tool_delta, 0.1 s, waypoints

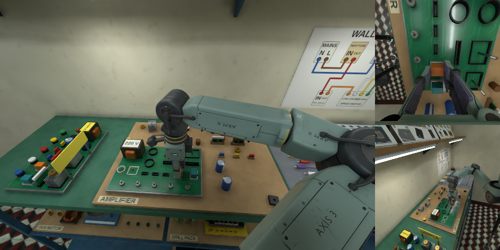R -32 440 321, 0 100 0, 6 0 100, 27. Base. Head 4 38. Camera 504, 0 62 79, 100 0 0

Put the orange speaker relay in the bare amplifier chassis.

R500500510500500500490 B499500500
